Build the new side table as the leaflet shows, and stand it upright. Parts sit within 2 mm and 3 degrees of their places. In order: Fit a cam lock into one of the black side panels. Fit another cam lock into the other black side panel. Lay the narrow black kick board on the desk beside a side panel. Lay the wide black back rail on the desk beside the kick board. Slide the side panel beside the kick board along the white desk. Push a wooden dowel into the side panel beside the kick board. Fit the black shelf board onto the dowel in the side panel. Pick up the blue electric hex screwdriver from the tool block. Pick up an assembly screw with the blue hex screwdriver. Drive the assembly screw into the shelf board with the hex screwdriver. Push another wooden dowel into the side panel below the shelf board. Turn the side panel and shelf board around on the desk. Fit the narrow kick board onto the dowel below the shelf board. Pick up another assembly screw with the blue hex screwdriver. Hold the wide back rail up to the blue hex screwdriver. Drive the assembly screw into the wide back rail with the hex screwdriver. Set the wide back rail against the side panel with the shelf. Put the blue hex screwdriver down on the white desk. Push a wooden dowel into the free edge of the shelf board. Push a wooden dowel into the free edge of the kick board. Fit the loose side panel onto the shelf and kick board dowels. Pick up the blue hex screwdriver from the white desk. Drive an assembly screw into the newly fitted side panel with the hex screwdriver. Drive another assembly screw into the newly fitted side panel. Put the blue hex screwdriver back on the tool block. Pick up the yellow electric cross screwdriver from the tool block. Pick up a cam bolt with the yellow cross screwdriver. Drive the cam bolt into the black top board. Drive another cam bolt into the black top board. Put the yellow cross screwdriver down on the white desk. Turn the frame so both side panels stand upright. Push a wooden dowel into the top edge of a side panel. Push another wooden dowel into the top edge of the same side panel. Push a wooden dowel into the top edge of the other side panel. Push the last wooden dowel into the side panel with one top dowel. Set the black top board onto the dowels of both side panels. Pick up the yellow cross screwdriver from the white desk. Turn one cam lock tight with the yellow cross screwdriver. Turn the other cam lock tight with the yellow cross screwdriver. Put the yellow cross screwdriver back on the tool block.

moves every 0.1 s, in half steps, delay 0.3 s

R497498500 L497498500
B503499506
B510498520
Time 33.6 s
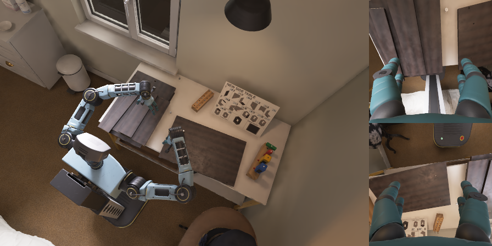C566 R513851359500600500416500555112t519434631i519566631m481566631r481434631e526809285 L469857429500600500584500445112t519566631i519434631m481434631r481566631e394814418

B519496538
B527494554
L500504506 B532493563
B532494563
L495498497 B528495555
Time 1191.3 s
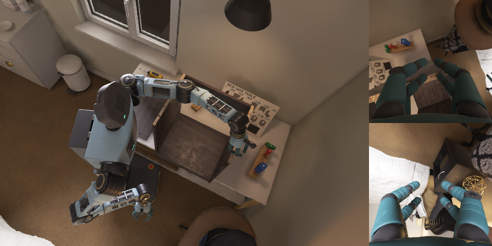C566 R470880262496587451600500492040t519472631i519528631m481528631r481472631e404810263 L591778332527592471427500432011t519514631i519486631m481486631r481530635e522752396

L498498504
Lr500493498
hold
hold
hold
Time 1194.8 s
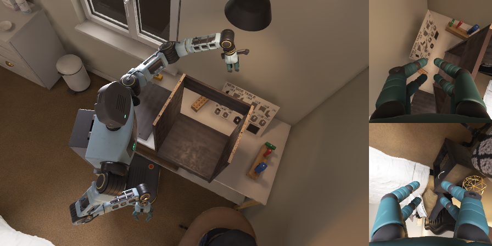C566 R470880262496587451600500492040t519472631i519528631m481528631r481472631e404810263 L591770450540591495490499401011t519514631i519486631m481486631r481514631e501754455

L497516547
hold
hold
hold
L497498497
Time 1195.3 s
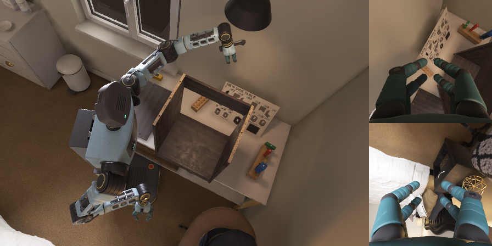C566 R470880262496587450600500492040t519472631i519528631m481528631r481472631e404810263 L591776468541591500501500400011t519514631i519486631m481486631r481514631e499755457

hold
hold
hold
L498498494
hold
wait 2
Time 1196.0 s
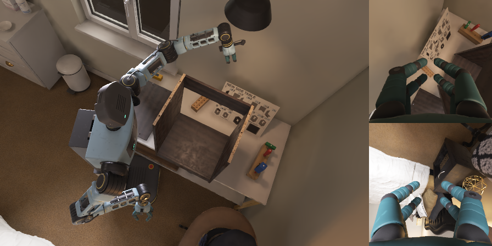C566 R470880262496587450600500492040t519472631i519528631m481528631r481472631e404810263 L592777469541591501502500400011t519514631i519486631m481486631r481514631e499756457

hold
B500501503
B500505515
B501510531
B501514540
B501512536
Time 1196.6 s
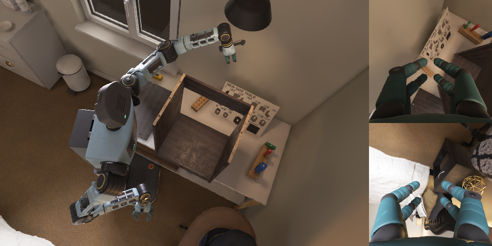C566 R471880262496587451600500493040t519472631i519528631m481528631r481472631e404810263 L591776469541591501502500400011t519514631i519486631m481486631r481514631e499756458

B500507520
hold
hold
hold
L498496494
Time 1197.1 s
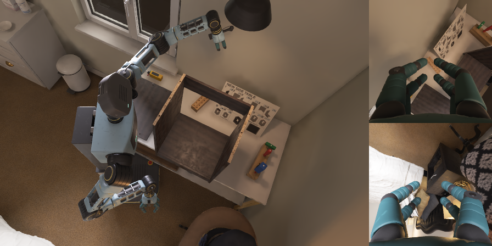C566 R480880273501586450600500503040t519472631i519528631m481528631r481472631e414810266 L578777492541591505513499401011t519514631i519486631m481486631r481514631e487756469

hold
hold
hold
hold
hold
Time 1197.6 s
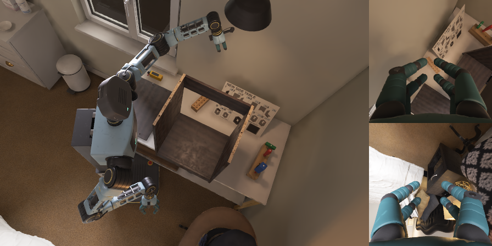C566 R480880271501587450600500503040t519472631i519528631m481528631r481472631e414810266 L579776489541591505512500401011t519514631i519486631m481486631r481514631e488756469

hold
R499504498 L497502497
R497512500e500514500 L497512500e502514499
R497526500e500528500 L497524500e502526499
R499538498e500542500 L497538500e502540499
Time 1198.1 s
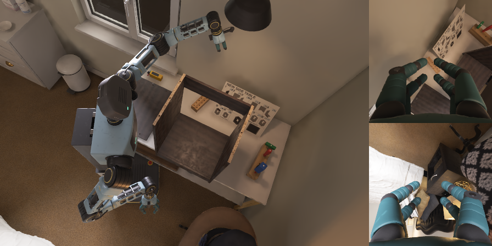C566 R480880271501587450600500503040t519472631i519528631m481528631r481472631e414810266 L578776489541591505512500401011t519514631i519486631m481486631r481514631e488756469

R499550498e501550502 L497548497e500550500
R499562498e503556503 L497560497e498556501
R499566498e503558503 L497564497e497560503
R499562498e503558500 L497560497e498558501
R499556498e502556499 L497554497e500556500
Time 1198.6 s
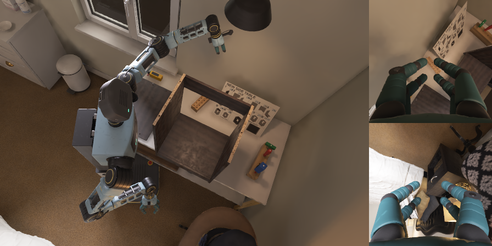C566 R480887271501587450600500503040t519472631i519528631m481528631r481472631e414815266 L578783490541591505512500401011t519514631i519486631m481486631r481514631e487761469

R499556498e500556500 L497552497e502556499
R497556497e500556500 L497554497e502556499
R497558497e500556500 L497556497e502558499
R499554498e500556500 L497554497e502556499
R499554498e500556500 L496552498e500556500
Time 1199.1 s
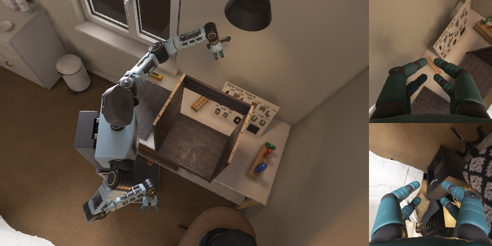C566 R480900271501587450600500503040t519472631i519528631m481528631r481472631e414827266 L578796490541591505512500401011t519514631i519486631m481486631r481514631e487773469

R499556498e500556500 L497554497e500556500
R497554500e500556500 L497552497e502554499
R497556500e500556500 L497552497e502554499
R499554498e500556500 L497552497e502554499
R499558498e500556500 L497554497e500556500
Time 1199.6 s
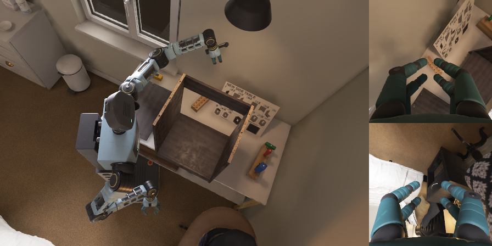C566 R480911271501587450600500503040t519472631i519528631m481528631r481472631e414838266 L578807490541591505512500401011t519514631i519486631m481486631r481514631e487784469

R499556498e500556500 L499554498e500556500
R499556498e500556500 L497554500e502556499
R499556498e500556500 L497554500e502556499
R499554498e500556500 L497552497e502556499
R499554498e500556500 L497552497e502556499
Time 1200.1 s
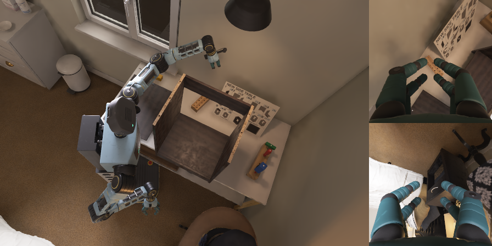C566 R480923271501587450600500503040t519472631i519528631m481528631r481472631e414850266 L579819489541591505512500401011t519514631i519486631m481486631r481514631e487796469

R499548498e499554498 L497546497e503552497
R499542498e497550497 L497538497e505548496
R499530498e497538497 L497526497e503534497
L497514497
hold
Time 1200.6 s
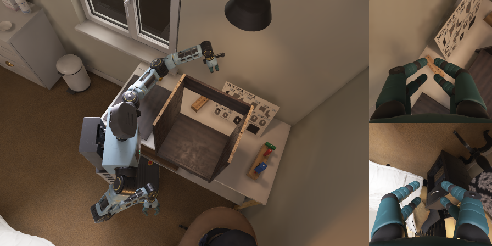C566 R480934271501587450600500503040t519472631i519528631m481528631r481472631e414861266 L578830490541591505512500401011t519514631i519486631m481486631r481514631e487807469

hold
hold
L497522500t500502500i500498500m500499500r500501500
L496546498
L496576498m500499500
L493598498
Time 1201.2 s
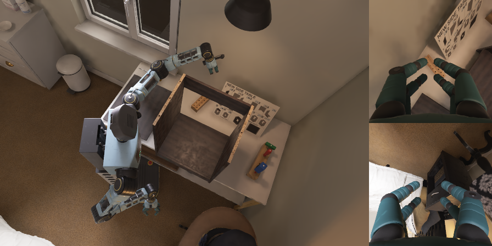C566 R480936271501587450600500503040t519472631i519528631m481528631r481472631e414866266 L578832489541591505512500401011t519514631i519486631m481486631r481514631e487811469

L493614498
L492624499
L493628498
L492630499
L490630498
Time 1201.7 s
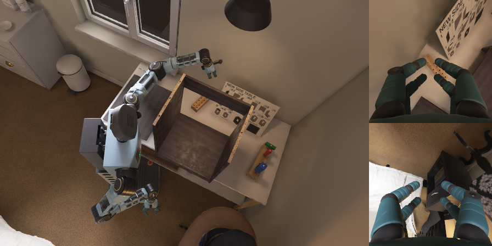C566 R480936271501587450600500503040t519472631i519528631m481528631r481472631e414866266 L578847489541591506513500401015t519516631i519484631m481485631r481515631e483818472

L490630498
L489630496e492532499
L489628496e499530496
L487616497500500500500
L487602497
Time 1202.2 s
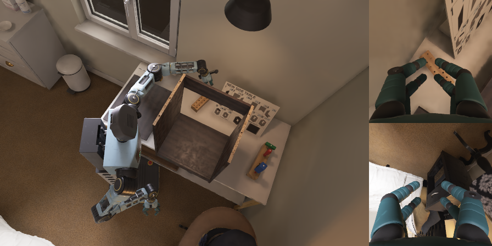C566 R480936271501587450600500503040t519472631i519528631m481528631r481472631e414866266 L577874489540591505512500401015t519516631i519484631m481485631r481515631e479826473

L492582499
L496568498
L503556500
L507548499
L507532499
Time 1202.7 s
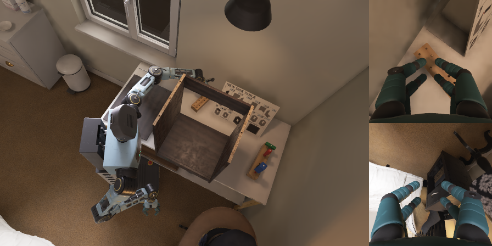C566 R480936271501587450600500503040t519472631i519528631m481528631r481472631e414866266 L575898489540591505512500401015t519516631i519484631m481485631r481515631e479832472

hold
hold
hold
hold
hold
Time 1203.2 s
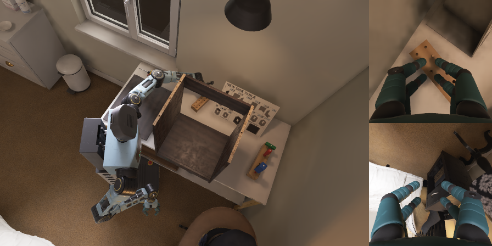C566 R480936271501587450600500503040t519472631i519528631m481528631r481472631e414866266 L576907489540591505512500401015t519516631i519484631m481485631r481515631e482836469

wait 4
L499500498
L502504499
L503508497
L503510497
L504512499
L504512499
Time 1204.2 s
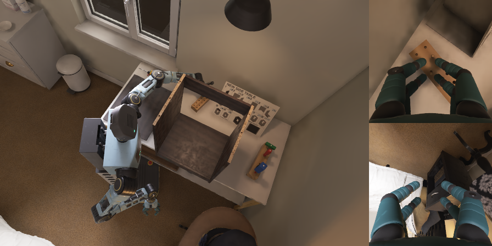C566 R480936271501587450600500503040t519472631i519528631m481528631r481472631e414866266 L577908489540591505512500401015t519516631i519484631m481485631r481515631e483836469

L503512497
L502510499
L499508498
L499508498
L499508498
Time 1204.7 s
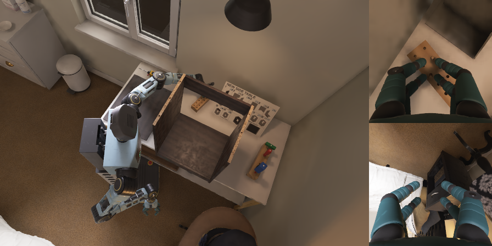C566 R480936271501587450600500503040t519472631i519528631m481528631r481472631e414866266 L578911489540591505512500401015t519516631i519484631m481485631r481515631e485838467

L499508498
L499508498
L497508500
L499498498
hold
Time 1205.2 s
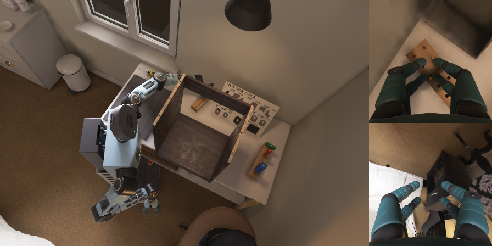C566 R480936271501587450600500503040t519472631i519528631m481528631r481472631e414866266 L578913489540591505512500401015t519516631i519484631m481485631r481515631e486839466

hold
Lm500499500r500501500
hold
hold
L497498500t500495499i500504500m500504500r500496500
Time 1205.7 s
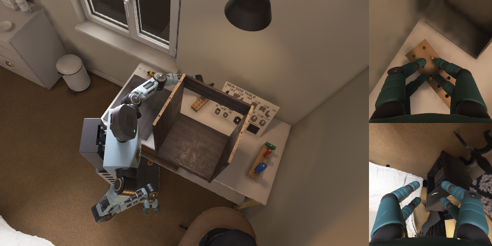C566 R480936271501587450600500503040t519472631i519528631m481528631r481472631e414866266 L578913489540591505512500401015t519516631i519484631m481485631r481515631e486839466

Lt500494500
Li500504500m500504500r500496500
Lt500495500i500504500m500504500r500495500
Lt500495500i500504500m500504500
Lt500495500i500504500m500505500r500495500
L499498498i500505500m500499500r500501500
Li500505500m500499500
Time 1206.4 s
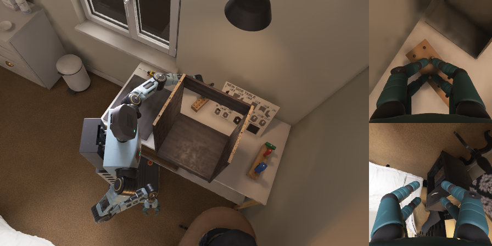C566 R480936271501587450600500503040t519472631i519528631m481528631r481472631e414866266 L578913489540591505512500401003t519508631i519489631m481489631r481511631e486839466

Lt500497498i500504498m500506497r500494497
Lt500496498i500504498m500507498r500492498
Li500504497m500507498
hold
hold
L499498498r500494497
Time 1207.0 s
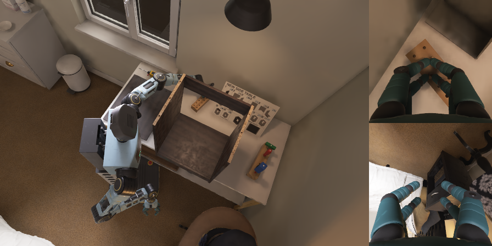C566 R480936271501587450600500503040t519472631i519528631m481528631r481472631e414866266 L578913489540591505512500401000t519505631i519492631m481490631r481510631e486839466

L499494498
L499490498
L499486498
L499480498
L499476498
L499472498i500504499
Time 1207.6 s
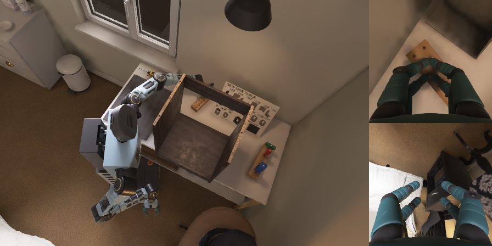C566 R480936271501587450600500503040t519472631i519528631m481528631r481472631e414866266 L578912489540591505512500401000t519505631i519492631m481490632r481509631e485839466

L499468498
L499464498t500498499
L499464498i500504498
L499474498
hold
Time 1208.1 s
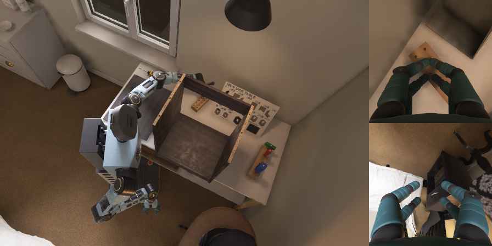C566 R480936271501587450600500503040t519472631i519528631m481528631r481472631e414866266 L578908489541591505512500401000t519505631i519492631m481490632r481510631e484837467

hold
L497496497
hold
hold
hold
hold
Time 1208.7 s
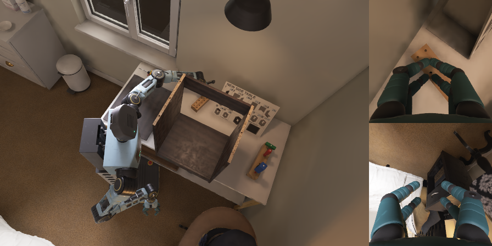C566 R480936271501587450600500503040t519472631i519528631m481528631r481472631e414866266 L578903489540591505512500401000t519505631i519492631m481490632r481510631e483835469

R499496498 L499494498
R499488498e500488500 L499486498e502486499
R499476498e500474500 L499474498e502474499
R499462498e501460502 L499460498e502460499
R499450498e500452500 L499448498i500503499e502450499
R499438498e499446498 L499436498e498444501
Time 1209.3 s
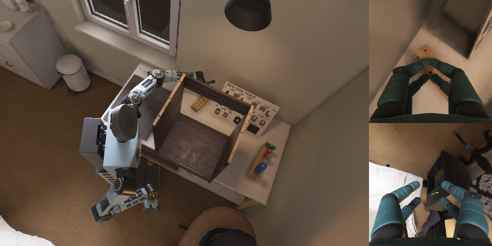C566 R480935271501587450600500503040t519472631i519528631m481528631r481472631e414865266 L578902489540591505512500401000t519505631i519492631m481490632r481510631e483835469

R499434498e499444498 L497432500e497442503
R499438498e499444498 L496436498e498442501
R497444500e500444500 L499440498e500444500
R497446500e500446500 L499444498e502444499
R499446498e500446500 L499442498e502446499
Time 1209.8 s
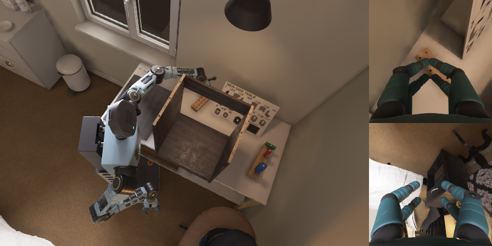C566 R480924271501587450600500503040t519472631i519528631m481528631r481472631e414856265 L578891489540591505512500401000t519505631i519492631m481490632r481510631e483825469

R499444498e500446500 L499442498e500446500
R499446498e500446500 L497442497e500446500
R499444498e500446500 L497442497e500446500
R499446498e500446500 L499444498e502446499
R499446498e500446500 L499444498e502446499
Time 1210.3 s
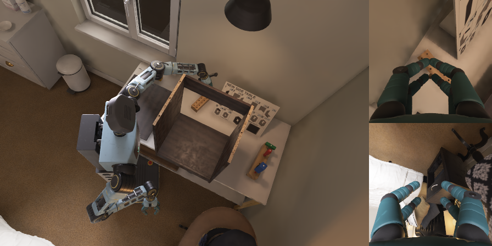C566 R480913271501587450600500503040t519472631i519528631m481528631r481472631e414845265 L578880489540591505512500401000t519505631i519492631m481490632r481510631e483813469

R499448498e500446500 L499446498e502446499
R499448498e500446500 L497446497e502446499
R497444497e500444500 L497442497e500444500
R496446498e500444500 L497442497e502444499
R497444500e500444500 L497442500e502444499
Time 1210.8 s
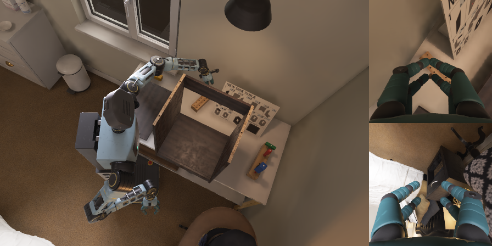C566 R480902271501587450600500503040t519472631i519528631m481528631r481472631e414833265 L578868489540591505512500401000t519505631i519492631m481490632r481510631e483802469

R497446500e500444500 L497442500e502444499
R499444498e500444500 L499442498e502444499
R499446498e500444500 L499444498e502446499
R499450498e501446502 L497448497e503448497
R499460498e504452502 L497458497e503454497
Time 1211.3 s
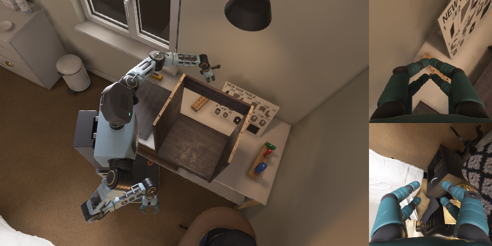C566 R480890271501587450600500503040t519472631i519528631m481528631r481472631e414822265 L578857489540591505512500401000t519505631i519492631m481490632r481510631e483791469

R499472498e501466502 L497470497e503466497
hold
hold
hold
L491476492500502500500
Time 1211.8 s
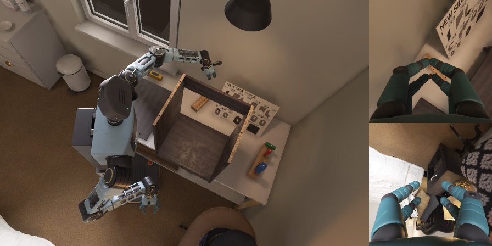C566 R480882271501587450600500503040t519472631i519528631m481528631r481472631e414811266 L578849489540591505512500401000t519505631i519492631m481490632r481510631e483781469

L484452487500504500500
R497500497 L475420479500508500500
L467398473500510500500
L462382467500512500500
L458376462500514500500
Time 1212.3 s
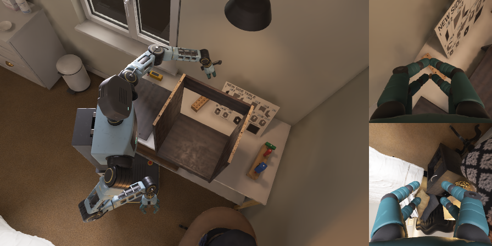C566 R480881271501587450600500503040t519472631i519528631m481528631r481472631e414811266 L577844488540591505511500401000t519505631i519492631m481490632r481510631e481779470

L457374461498514501500
L457372458498516501500
L453374456498516501500
L451374455498516501500
L447376453498518501500
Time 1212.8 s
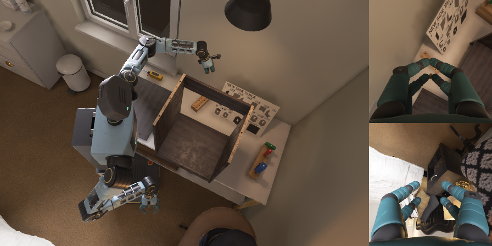C566 R480881271501587450600500503040t519472631i519528631m481528631r481472631e414811266 L569821482541591502503501400000t519505631i519492631m481490632r481510631e471770477

L446376451498518501500
L444378448498520501500
L442382447498520501500
L437386443498522501500
L434390440498522501500
